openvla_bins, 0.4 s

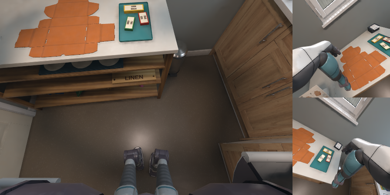R -4 -453 253, 0 36 93, 0 -93 36, 119, tips 21 -14 152, 30 130 154, 6 130 155. L -519 -436 276, 0 36 93, 0 93 -36, 119, tips 21 14 152, 30 -130 154, 6 -130 154. Base. Head 0 69. Camera 1431, 0 -36 -93

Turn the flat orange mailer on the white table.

128 128 128 128 128 128 255 128 128 128 128 128 128 128 128 128 128 128 128 128 128 128 255 128 128 128 128 128 128 128 128 128 175 107 171 128 128
